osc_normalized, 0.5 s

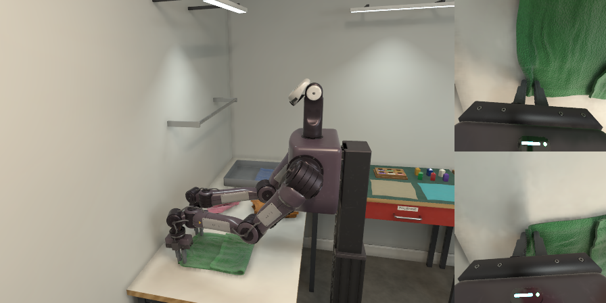R 586 -117 815, -7 1 -100, -100 1 7, 15. L 589 108 815, -7 0 -100, -100 1 7, 15. Base. Camera 52 1254 1713, 25 -92 -31, -97 -25 -4

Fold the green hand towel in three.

[-0.030, 0.002, -0.005, -0.007, -0.008, 0.002, 0.87, -0.033, -0.002, -0.005, -0.002, -0.001, 0.007, 0.87, 0.000, 0.000, 0.000]
